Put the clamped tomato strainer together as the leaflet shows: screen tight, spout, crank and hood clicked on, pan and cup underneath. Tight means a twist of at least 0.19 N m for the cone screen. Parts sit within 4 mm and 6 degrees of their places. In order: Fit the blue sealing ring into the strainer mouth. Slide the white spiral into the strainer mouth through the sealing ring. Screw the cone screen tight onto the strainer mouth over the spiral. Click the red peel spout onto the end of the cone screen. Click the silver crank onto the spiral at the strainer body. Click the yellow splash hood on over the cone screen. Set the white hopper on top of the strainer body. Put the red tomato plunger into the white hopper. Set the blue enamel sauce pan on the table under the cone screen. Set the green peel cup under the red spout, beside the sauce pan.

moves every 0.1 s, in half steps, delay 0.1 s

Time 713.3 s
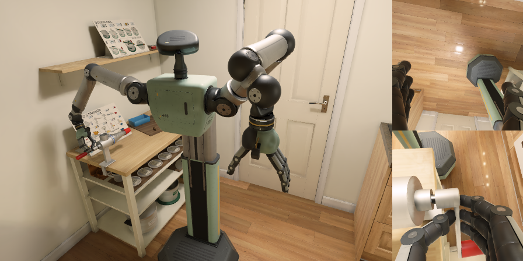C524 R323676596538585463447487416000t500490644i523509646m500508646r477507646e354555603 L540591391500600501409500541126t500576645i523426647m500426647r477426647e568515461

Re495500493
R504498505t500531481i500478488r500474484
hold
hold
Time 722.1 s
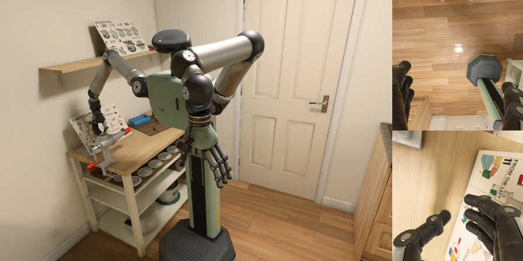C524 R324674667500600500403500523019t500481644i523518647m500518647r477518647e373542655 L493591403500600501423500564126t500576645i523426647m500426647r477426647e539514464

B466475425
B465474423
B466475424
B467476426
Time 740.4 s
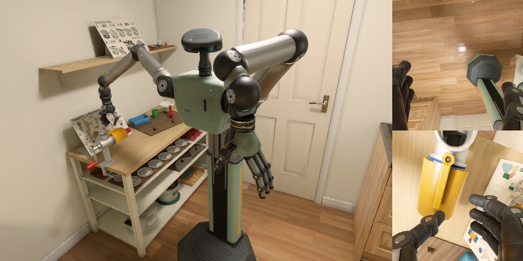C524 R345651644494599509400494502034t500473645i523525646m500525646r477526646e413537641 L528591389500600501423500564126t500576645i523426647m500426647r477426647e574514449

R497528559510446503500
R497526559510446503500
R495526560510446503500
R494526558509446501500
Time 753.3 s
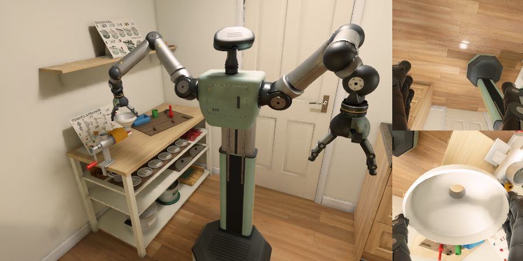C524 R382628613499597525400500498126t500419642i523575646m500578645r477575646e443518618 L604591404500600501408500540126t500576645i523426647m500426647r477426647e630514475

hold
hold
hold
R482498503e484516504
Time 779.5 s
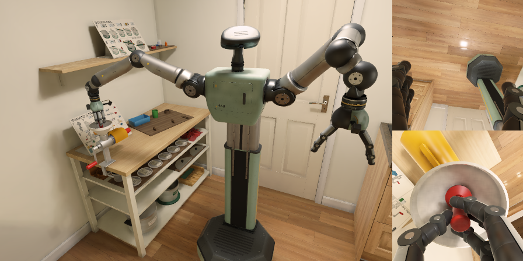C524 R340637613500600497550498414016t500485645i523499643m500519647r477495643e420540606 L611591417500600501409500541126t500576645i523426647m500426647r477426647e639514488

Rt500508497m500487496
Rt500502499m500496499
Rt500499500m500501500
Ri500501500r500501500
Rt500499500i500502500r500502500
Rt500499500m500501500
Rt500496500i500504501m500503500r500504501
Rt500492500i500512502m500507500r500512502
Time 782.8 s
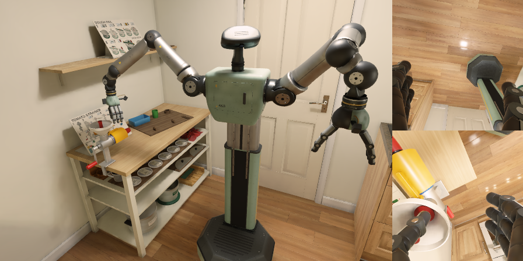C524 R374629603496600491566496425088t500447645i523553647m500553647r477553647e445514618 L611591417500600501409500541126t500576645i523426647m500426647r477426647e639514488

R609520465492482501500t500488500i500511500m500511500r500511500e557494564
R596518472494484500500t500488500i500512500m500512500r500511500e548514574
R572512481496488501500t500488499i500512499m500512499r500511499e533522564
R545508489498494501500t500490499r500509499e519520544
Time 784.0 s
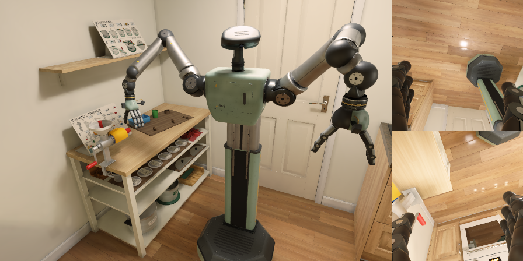C524 R397633596496599486575494434126t500426644i523572647m500572646r477572646e457517636 L611591417500600501409500541126t500576645i523426647m500426647r477426647e639514487

R501500502
hold
hold
hold
B500498497
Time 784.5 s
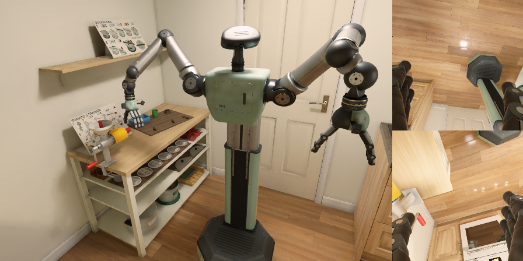C524 R397633596496599486575494434126t500426644i523572647m500572646r477572646e457517636 L611591417500600501409500541126t500576645i523426647m500426647r477426647e639514487

B499492490
B497484479
B494476467
B493468457
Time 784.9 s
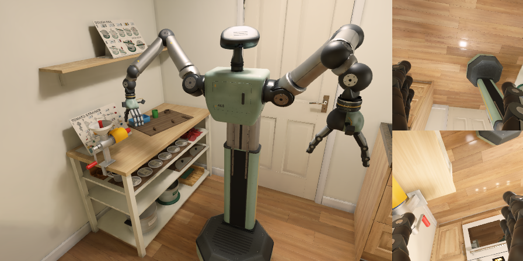C524 R395632605494599486572495431126t500426644i523572647m500572646r477572646e455517645 L601592416499600501411499545126t500576645i523426647m500426647r477426647e628514487

B491461447
B490456440
B488452433
B487448428
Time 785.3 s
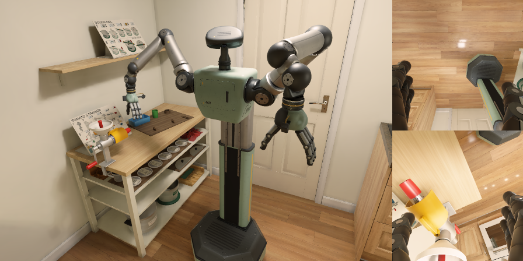C524 R387633645493599487559494420126t500426644i523572647m500572646r477572646e454517675 L558591424500600501420500560126t500576645i523426647m500426647r477426647e595514488

B486446425
B485444423
B485444423
B486446425
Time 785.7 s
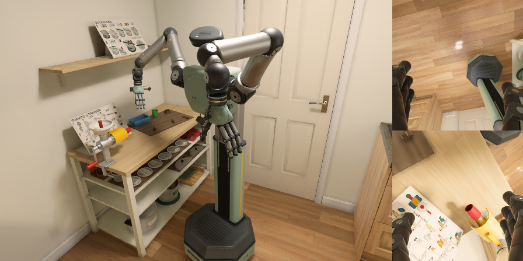C524 R389633699490599489539494408126t500426644i523572647m500572646r477572646e461517713 L504591445500600501436499577126t500576645i523426647m500426647r477426647e554514498

B487449428
B488452434
B490457441
B492463449
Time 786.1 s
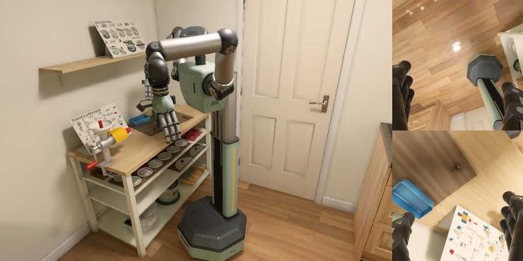C524 R401634747488599491519493402126t500426644i523572647m500572646r477572646e474517744 L459591475501600500453500588126t500576645i523426647m500426647r477426647e521514515

B494470458
B495478469
B497486480
B499494492
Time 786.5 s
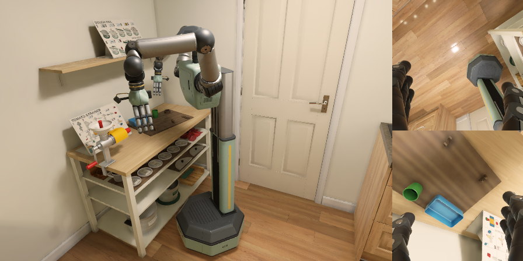C524 R412634772487599493507493400126t500426644i523572647m500572646r477572646e483517758 L438591495501600500464500593126t500576645i523426647m500426647r477426647e507515525

hold
hold
hold
hold
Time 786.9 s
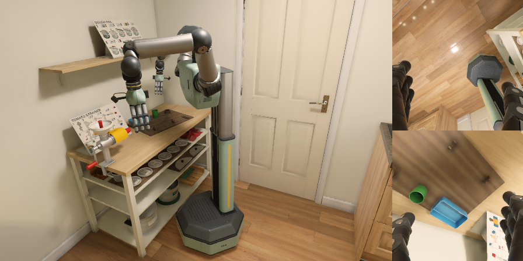C524 R413633772487599493507494400126t500426644i523572647m500572646r477572646e483517759 L437592494500600501465499594126t500576645i523426647m500426647r477426647e506514525

hold
hold
hold
hold
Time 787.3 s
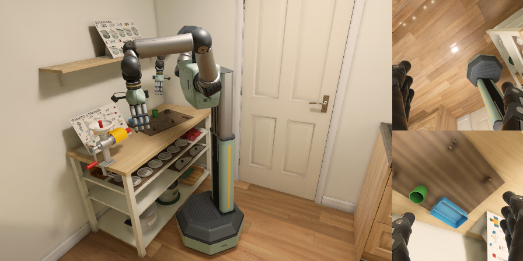C524 R413633773487599493506494400126t500426644i523572647m500572646r477572646e483517759 L437591496500600500465500594126t500576645i523426647m500426647r477426647e506514525

hold
R491512504499494503500e496520519
R476528511498488505500e492540535
R460548518499480509500e473550542
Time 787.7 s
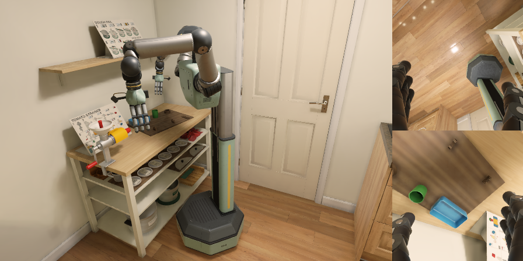C524 R411635773486599492510493401126t500426644i523572647m500572646r477572646e482522763 L437591495500600501465499594126t500576645i523426647m500426647r477426647e506514525

R445564523498472511500
R433576528497468514500
R429580527497464514500e427562534
R429582527498464516500e423566529
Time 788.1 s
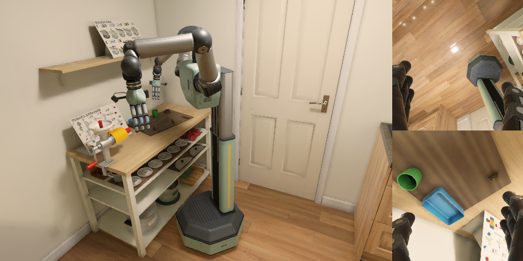C524 R397650779480597486532493405126t500426644i523572647m500572646r477572646e469535771 L437591495500600501465500594126t500576645i523426647m500426647r477426647e506514525

R430582529498464516500
R428582530498464516500
R427580528498464516500
R433574526498468516500
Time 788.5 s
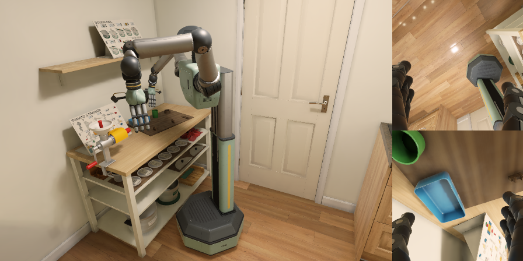C524 R380668785474594476557495418126t500426644i523572647m500572646r477572646e453554776 L437591495500600501465500594126t500576645i523426647m500426647r477426647e507514525

R442564522499472513500
R459546516500480511500
R476528509500488506500
R491510504500494504500
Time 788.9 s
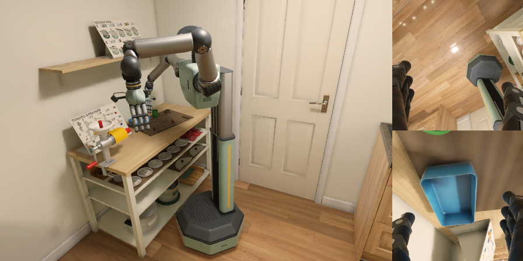C524 R368681789472591469572499431126t500426644i523572647m500572646r477572646e444570776 L437591496500600500465500594126t500576645i523426647m500426647r477426647e507514525

hold
R502496499
hold
R502500499
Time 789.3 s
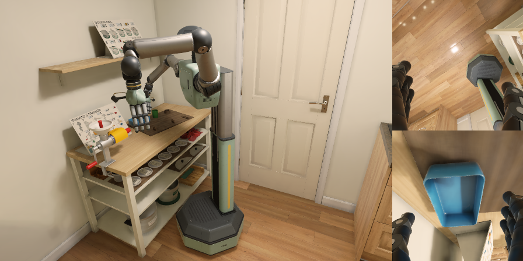C524 R368682789471590469573500432126t500426644i523572647m500572646r477572646e444571776 L437591495500600501465500594126t500576645i523426647m500426647r477426647e507514525

R502516499
R502534499
R502554499502500499500
R502564499
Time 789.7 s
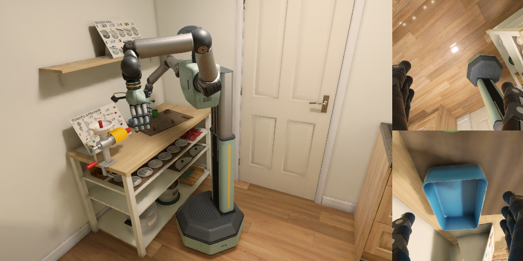C524 R367688789471590469573500432126t500426644i523572647m500572646r477572646e442577776 L437591495500600501465500594126t500576645i523426647m500426647r477426647e507514525

R502556499
R502538499
R504516499
R504502499
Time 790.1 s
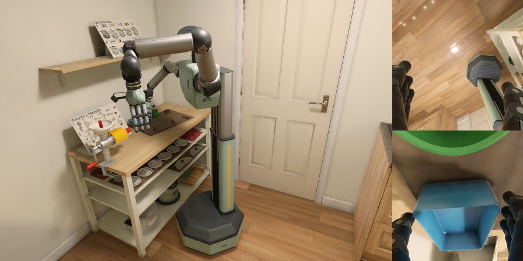C524 R367699789472591469573499432126t500426644i523572647m500572646r477572646e440585775 L437591495500600500465500594126t500576645i523426647m500426647r477426647e507514525

hold
R502498499501500502500
hold
hold
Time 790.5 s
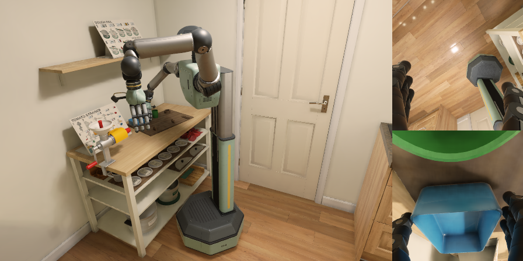C524 R367700790471591469573500432126t500426644i523572647m500572646r477572646e440585775 L437591495500600501465500594126t500576645i523426647m500426647r477426647e507514525

R504496499
hold
Rt500505500i500496500m500496500r500496500
Rt500509500i500493500m500492500r500492500
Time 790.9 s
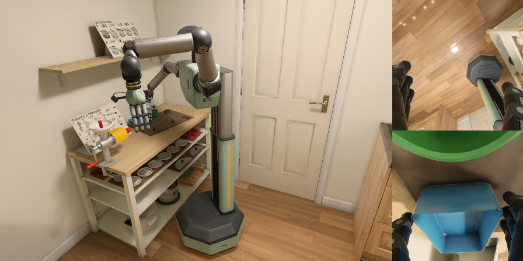C524 R367699790471591470573501432126t500427645i523571647m500571646r477571646e440585775 L437591495500600500465500594126t500576645i523426647m500426647r477426647e507514525

Rt500511500i500490500m500490500r500490500
Rt500510500i500490500m500490500r500490500
Rt500508500i500490500m500495500r500490500
Rt500506500i500496500m500495500r500495500
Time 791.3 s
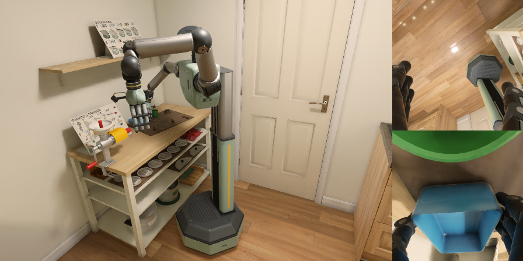C524 R367699790471591469573500432103t500439645i523559647m500560646r477559646e440585775 L437591495500600500465500594126t500576645i523426647m500426647r477426647e507514525

Rt500495500i500501500m500495500r500500501
Rt500505502i500495501m500495501r500495501
Rt500518503i500489501m500491501r500488501
Rt500530502i500484501m500487502r500484501
Rm500487501
Rt500530500i500482500m500484501r500482500
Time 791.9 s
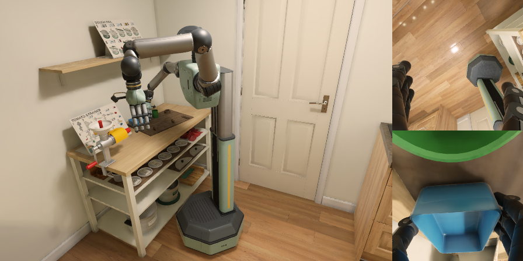C524 R367699790471591469573500432099t500440646i523557647m500557647r477557647e440585775 L437591495500600500465500594126t500576645i523426647m500426647r477426647e507514525

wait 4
R501496497
hold
hold
hold
R504478499
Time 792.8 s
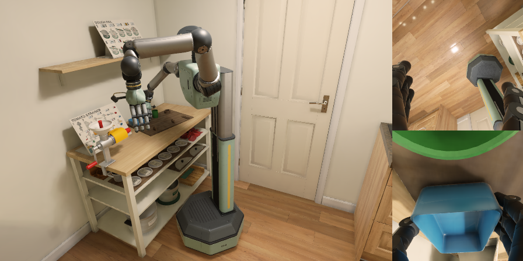C524 R367699789471591469573500432099t500440645i523557647m500557647r477557647e440585775 L437591495500600500465500594126t500576645i523426647m500426647r477426647e507514525

R507456495500502500500
R523434483500514500500
R547428461500526500500
R573450438501540502500e550394507
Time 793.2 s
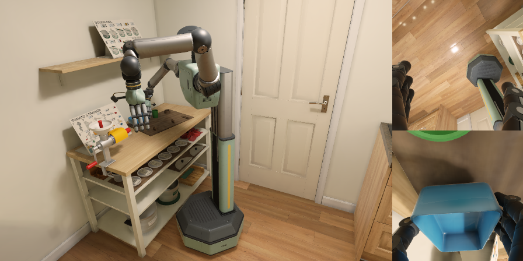C524 R370690787469591472568500426099t500440645i523557647m500557647r477557647e445567777 L437591496500600500465500594126t500576645i523426647m500426647r477426647e507514525

R590478423499552503500
R596492416496558501500
R596496416498558501500
R596498414498556501500
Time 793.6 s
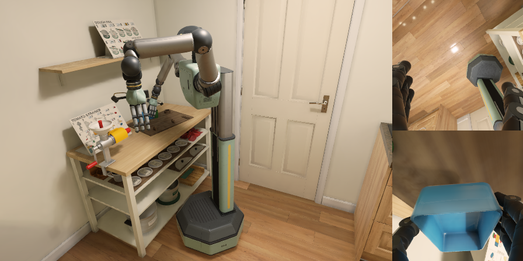C524 R389685771460591487533501406099t500440645i523557647m500557647r477557647e455552776 L437591495500600501465500594126t500576645i523426647m500426647r477426647e507514525

R594496415498556501500
R594496415498556501500
R592496416498556501500
R588498421500552500500
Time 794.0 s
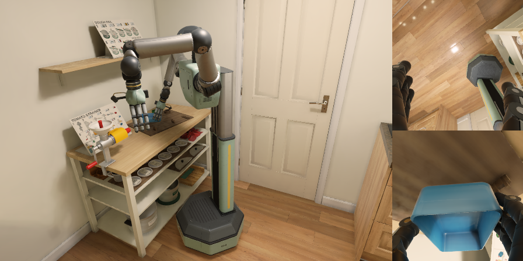C524 R409685752458591504490500401099t500440645i523557646m500557647r477557647e458550777 L437591495500600501465500594126t500576645i523426647m500426647r477426647e506514525

R577498432500546500500
R558498450500534500500
R537498469500522500500
R520498486
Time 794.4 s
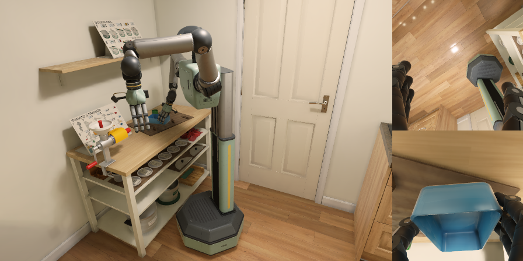C524 R424685739462591516459499409099t500440645i523557646m500557647r477557647e454557778 L437591495500600501465500594126t500576645i523426647m500426647r477426647e506514525

hold
hold
hold
hold
R500498500
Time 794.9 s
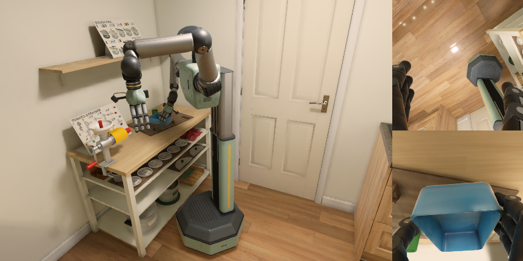C524 R425685738462591517457499410099t500440645i523557646m500557647r477557647e454557778 L437591495500600501465500594126t500576645i523426647m500426647r477426647e506514525

R501500502501502502500
R501500502
hold
hold
hold
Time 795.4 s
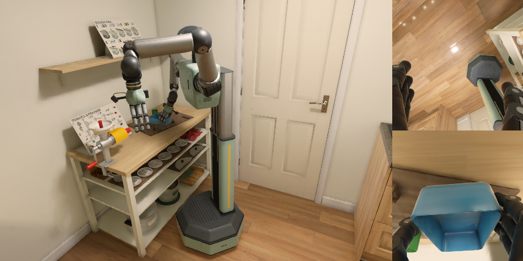C524 R425686738462591517456499410099t500440645i523557646m500557647r477557647e454558778 L437591495500600501465500594126t500576645i523426647m500426647r477426647e506514525

B500504506
B499511516
Rt500528500i500481501r500481501 B499518527
B498525537
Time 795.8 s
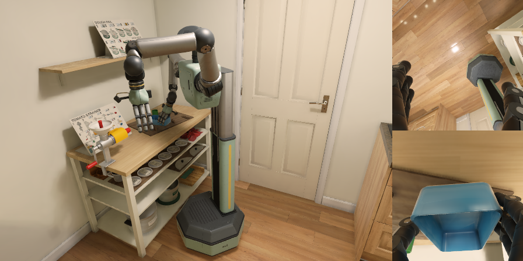C524 R422686732461591515461499408099t500440645i523557647m500557647r477557647e450558771 L445591489501600500461500592126t500576645i523426647m500426647r477426647e514514521

B497533548
B496539557
B496542563
B495546569
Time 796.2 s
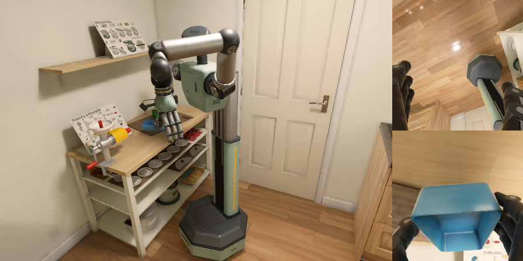C524 R417685699459591509477499403099t500440645i523557647m500557647r477557647e438558744 L481591464500600501446500584126t500576645i523426647m500426647r477426647e543514509

B494549573
B493550576
B493550576
B494550576
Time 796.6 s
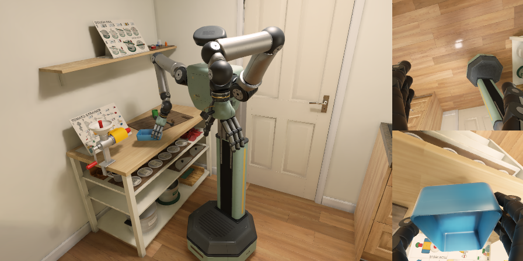C524 R419685657458591500499499400099t500440645i523557647m500557647r477557647e428558706 L535591443500600501428499569126t500576645i523426647m500426647r477426647e585514500

B495550575
B495545568
B495541562
B496537555
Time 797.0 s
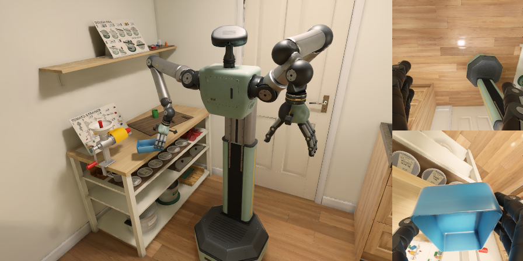C524 R430685619459591491521499402099t500440645i523557647m500557647r477557647e428558668 L589592434500600501415499552126t500576645i523426647m500426647r477426647e624514501

B497531547
B498524537
B499517526
B499510515
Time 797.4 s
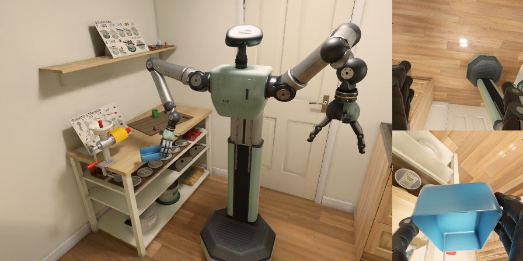C524 R439685599460591486532499405099t500440645i523557647m500557647r477557647e431558648 L619591434499600501409499542126t500576645i523426647m500426647r477426647e646514505

hold
hold
hold
hold
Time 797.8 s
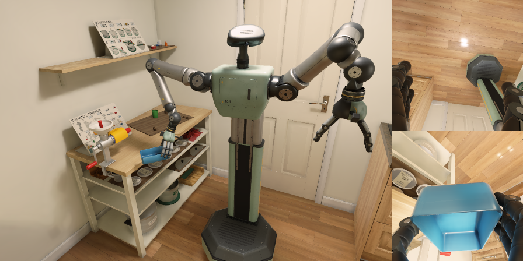C524 R439686598461591485533499406099t500440645i523557647m500557647r477557647e431558646 L620591435500600501409500541126t500576645i523426647m500426647r477426647e648514505

hold
hold
hold
hold
